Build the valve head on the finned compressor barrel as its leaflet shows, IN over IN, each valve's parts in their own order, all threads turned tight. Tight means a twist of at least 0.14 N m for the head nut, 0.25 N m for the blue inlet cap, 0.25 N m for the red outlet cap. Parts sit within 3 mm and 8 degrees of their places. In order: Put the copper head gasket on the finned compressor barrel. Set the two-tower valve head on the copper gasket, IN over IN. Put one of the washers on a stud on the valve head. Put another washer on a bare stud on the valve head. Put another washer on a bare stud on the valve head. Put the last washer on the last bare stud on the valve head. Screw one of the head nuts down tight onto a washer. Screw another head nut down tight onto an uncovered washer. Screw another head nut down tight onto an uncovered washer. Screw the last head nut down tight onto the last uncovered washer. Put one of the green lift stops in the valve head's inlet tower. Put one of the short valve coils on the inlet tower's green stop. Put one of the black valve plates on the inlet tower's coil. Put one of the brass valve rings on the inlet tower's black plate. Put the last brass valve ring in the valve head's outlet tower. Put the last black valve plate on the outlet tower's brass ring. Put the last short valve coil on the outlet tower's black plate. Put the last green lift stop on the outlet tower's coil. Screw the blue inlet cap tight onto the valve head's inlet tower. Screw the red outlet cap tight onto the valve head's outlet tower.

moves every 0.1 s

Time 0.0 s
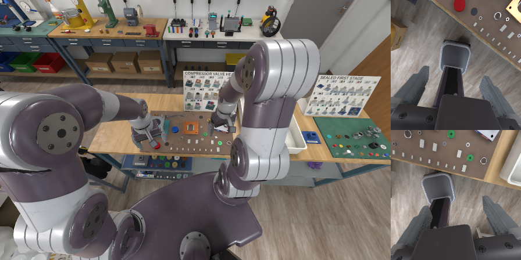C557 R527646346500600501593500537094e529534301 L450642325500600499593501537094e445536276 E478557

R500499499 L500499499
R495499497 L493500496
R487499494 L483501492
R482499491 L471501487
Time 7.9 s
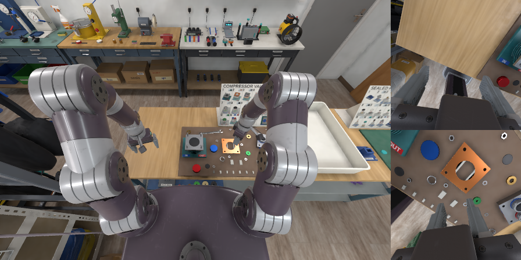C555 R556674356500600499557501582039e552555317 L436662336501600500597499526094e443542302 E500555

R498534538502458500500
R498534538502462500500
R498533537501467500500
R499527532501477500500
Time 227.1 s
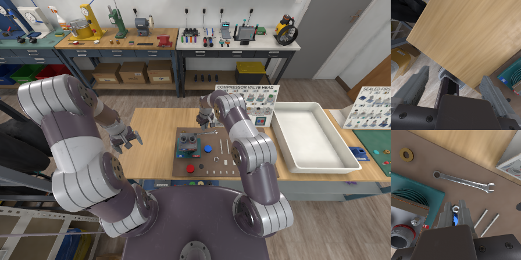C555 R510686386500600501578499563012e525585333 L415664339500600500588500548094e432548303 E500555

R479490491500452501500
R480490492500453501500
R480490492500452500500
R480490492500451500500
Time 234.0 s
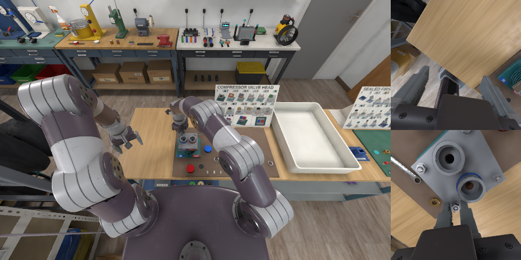C555 R476684374500600500452500412018e506586326 L415664339500600500588500548094e432548303 E500555

R501499499500467500500
R501499499500453501500
R501499498500448501500
R501499499500447501500
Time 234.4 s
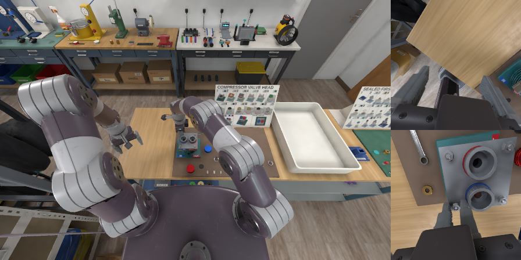C555 R476684374500600500504500400018e507586325 L415664339500600500588500548094e432548303 E500555

R501499499500448501500
R501499499500447501500
R501499499500448500500
R501499499500448500500
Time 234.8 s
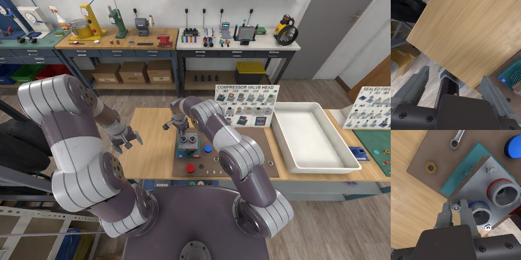C555 R476684374499600500581500441018e507586326 L415664339500600500588500548094e432548303 E500555

R501499498500447501500
R502499499500447501500
R502499499500448500500
R501499499500449500500
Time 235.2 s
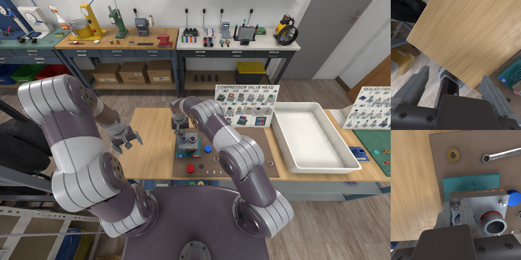C555 R476684374500600499598500518018e507586326 L415664339500600500588500548094e432548303 E500555

R501499499500448500500
R501499499500448501500
R501499499500448501500
R501499499500448500500
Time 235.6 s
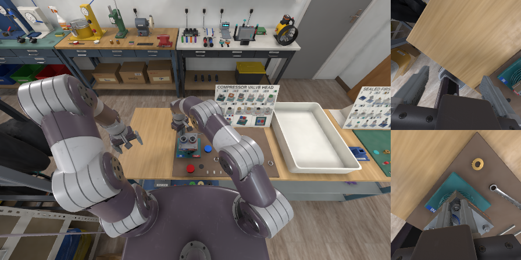C555 R476684374500600499555501583018e507586326 L415664339500600500588500548094e432548303 E500555

R501499499500448500500
R501499499500448501500
R501499499500448501500
R501499499501448501500
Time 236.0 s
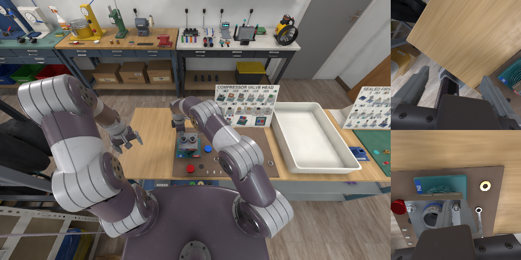C555 R476684374501600499478501598018e506587326 L415664339500600500588500548094e432548303 E500555

R501499499501448501500
R501499498500448500500
R501499498500448500500
R501499499500448500500
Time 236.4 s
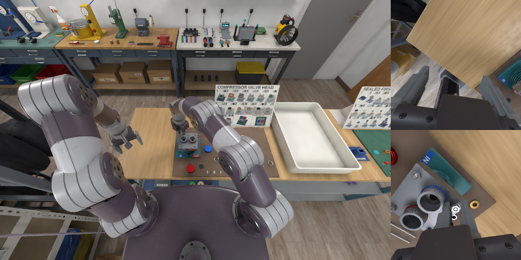C555 R476684374501600500414501551018e506586325 L415664339500600500588500548094e432548303 E500555

R502499499500448500500
R501499499500460501500
R501499499500482501500
hold
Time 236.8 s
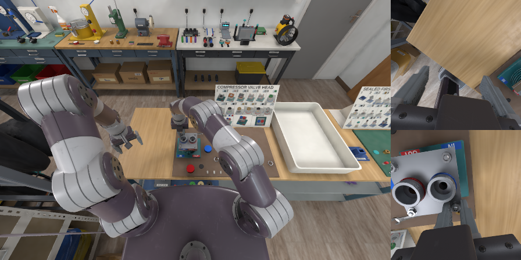C555 R476684374500600500400500498018e506586325 L415664339500600500588500548094e432548303 E500555

R501499499500500500500
hold
R501499499500500500490
hold
hold
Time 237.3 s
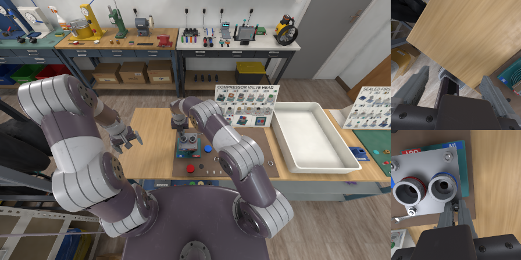C555 R476684374501600500400501497012e506586326 L415664339500600500588500548094e432548303 E500555

hold
R500499499500512500500
R500499499501534500500
R501499499501548500500
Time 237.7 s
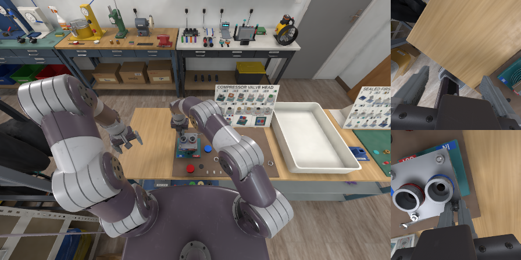C555 R476684374501600500402501521012e506586325 L415664339500600500588500548094e432548303 E500555

R501499499500552500500
R501499499500552500500
R501499499500552500500
R500499499500552500500
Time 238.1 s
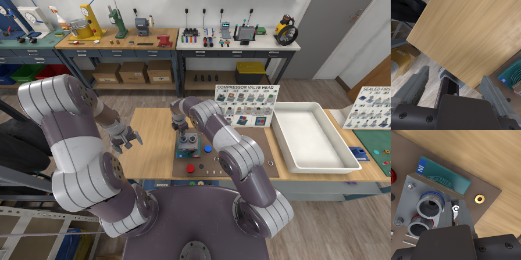C555 R476684374500600500448500585012e506586326 L415664339500600500588500548094e432548303 E500555

R500499498500551499500
R500499498500552499500
R500499498500553500500
R500499498500552500500
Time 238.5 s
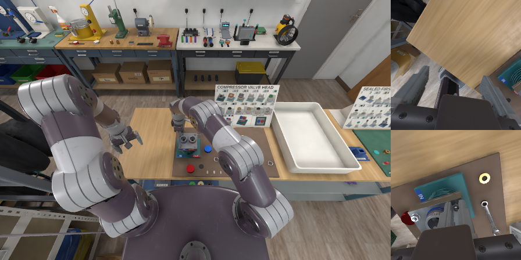C555 R476684373501600500524500597012e506586325 L415664339500600500588500548094e432548303 E500555

R500499498500553500500
R500499498500552500500
R500499498500552500500
R500499498500551500500
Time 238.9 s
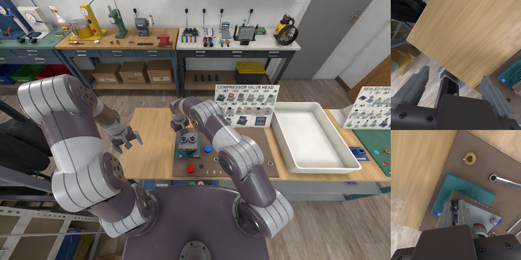C555 R476684373501600500587500549012e506586325 L415664338500600500588500548094e432548303 E500555

R500499498500552500500
R500499498500552501500
R500499498500552501500
R500499498500552500500
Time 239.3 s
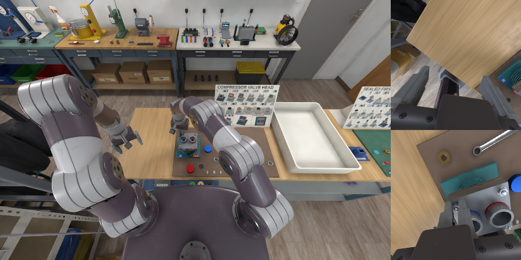C555 R476684374500600500598500481012e506586325 L415664338500600500588500548094e432548303 E500555

R500499498500552500500
R500499498500553500500
R500499499500553500500
R500499499500552500500
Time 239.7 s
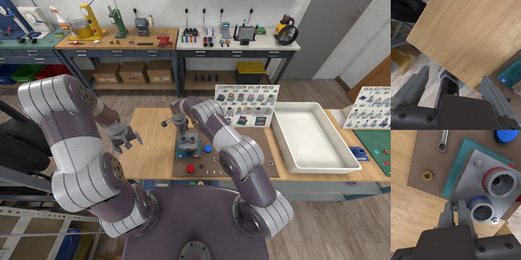C555 R476684374499600500545500411012e506586326 L415664339500600500588500548094e432548303 E500555

R500499499500551500500
R500499499500552499500
R500499499500553499500
R500499499501540500500
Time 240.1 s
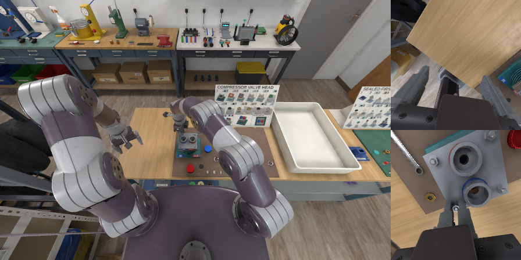C555 R476684374500600500477500403012e506586326 L415664339500600500588500548094e432548303 E500555

R500499499501518500500
R500499499500504500500
hold
hold
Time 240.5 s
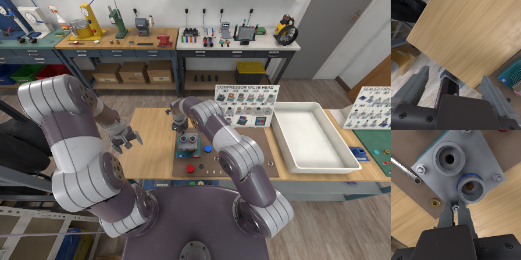C555 R476684374500600500452500412012e506586326 L415664339500600500588500548094e432548303 E500555

R500499499501499500510
R500499499501499501506
hold
R501499499500500500500
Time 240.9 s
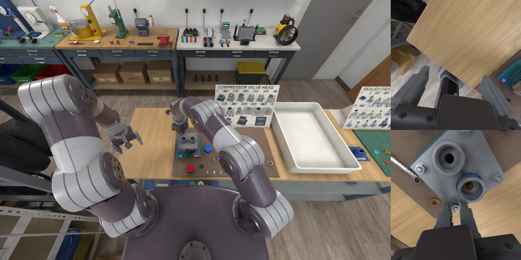C555 R476684374500600501452501412018e507586325 L415664339500600500588500548094e432548303 E500555

R502499499500488500500
R501499499500466500500
R501499499500452500500
R501499499500448501500
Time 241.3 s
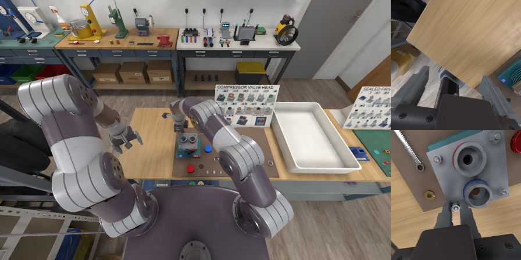C555 R476684374500600501494501400018e506586325 L415664339500600500588500548094e432548303 E500555

R501499499500448501500
R501499499500448500500
R501499499500448500500
R501499498500448500500
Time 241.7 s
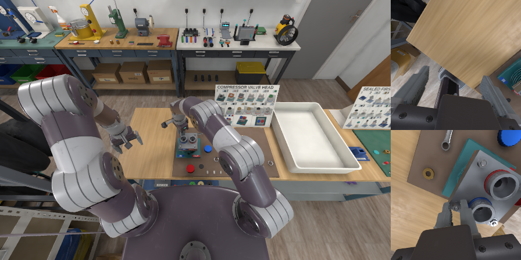C555 R476684374500600500560501420018e506586326 L415664339500600500588500548094e432548303 E500555

R501499498500447500500
R501499499499447500500
R501498499499448501500
R502499499500448501500
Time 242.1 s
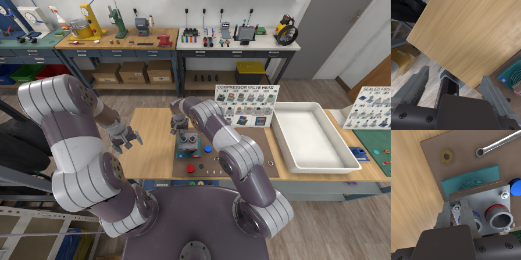C555 R475684374500600499600500498018e507586326 L415664339500600500588500548094e432548303 E500555

R502499499500448500500
R501499498500448500500
R501499498500448501500
R501499499500447500500
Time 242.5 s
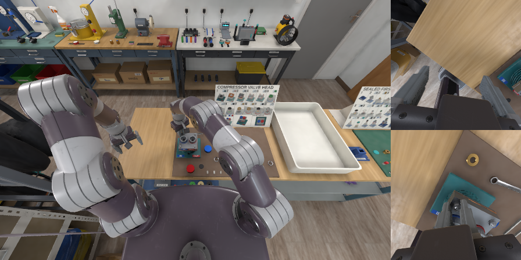C555 R476684373500600499571501571018e507586326 L415664339500600500588500548094e432548303 E500555

R501499499500447500500
R501499499500448501500
R502499499500448501500
R502499499500447500500
